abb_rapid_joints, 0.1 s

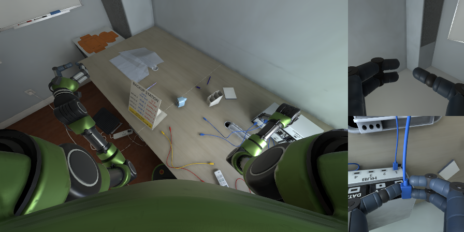R joints 49 15 96 -22 -91 -91, 443 -630 923, 44 -2 -90, 64 71 29, 10, tips 0 -14 128, 12 13 130, -12 13 130. L joints 35 0 140 0 -41 -90, 541 433 1311, 99 -9 13, 8 99 11, 20, tips 0 19 129, 12 -18 131, -12 -18 131. Torso joints 668. Base. Head 0 62. Camera 97 -1 1654, 47 0 -88, 0 -100 0
T_ROB_R: MoveAbsJ [48.9,15.3,95.6,-21.6,-91.3,-91.3], vmax, fine, tool0;
T_ROB_R: g_MoveTo 9.8;
T_ROB_R: Set_thumb [0.0,-13.7,128.5];
T_ROB_R: Set_index [11.5,13.1,130.2];
T_ROB_R: Set_middle [-11.5,13.3,130.1];
T_ROB_L: MoveAbsJ [35.2,0.0,140.5,0.3,-40.7,-90.3], vmax, fine, tool0;
T_ROB_L: g_MoveTo 19.9;
T_ROB_L: Set_thumb [0.0,18.9,129.2];
T_ROB_L: Set_index [11.5,-18.0,130.8];
T_ROB_L: Set_middle [-11.5,-18.2,130.8];
Set_torso [667.7];
Set_base [0.0,0.0,0.0];
Set_head [0.0,61.9];

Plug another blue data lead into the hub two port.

T_ROB_R: MoveAbsJ [48.4,19.2,82.6,-28.0,-88.6,-87.9], vmax, fine, tool0;
T_ROB_R: g_MoveTo 0.0;
T_ROB_R: Set_thumb [0.0,-5.5,124.2];
T_ROB_R: Set_index [11.5,4.4,125.5];
T_ROB_R: Set_middle [-11.5,4.7,125.5];
T_ROB_L: MoveAbsJ [35.2,-0.1,140.5,0.4,-40.7,-90.3], vmax, fine, tool0;
T_ROB_L: Set_thumb [0.0,18.8,129.3];
T_ROB_L: Set_index [11.5,-17.3,130.8];
T_ROB_L: Set_middle [-11.5,-18.5,130.7];
Set_base [0.1,0.0,0.0];
Set_head [-0.1,61.9];
